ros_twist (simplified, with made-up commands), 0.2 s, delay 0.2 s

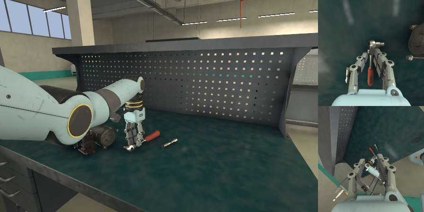R 687 -26 510, 31 40 -86, -67 -55 -49, 34. L 638 373 27, 0 -1 -100, 19 98 -1, 18. Head 26 16. Camera 159 40 338, 87 42 -27, 44 -90 0

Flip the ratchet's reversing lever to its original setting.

right_twist: {linear: {x: 0.000, y: 0.000, z: 0.000}, angular: {x: 0.00, y: 0.00, z: 0.00}}
right_gripper: {position: 0.034}
left_twist: {linear: {x: 0.000, y: -0.002, z: -0.002}, angular: {x: 0.00, y: 0.00, z: 0.00}}
left_gripper: {position: 0.017}
head: {pan: 0.00, tilt: 0.00}
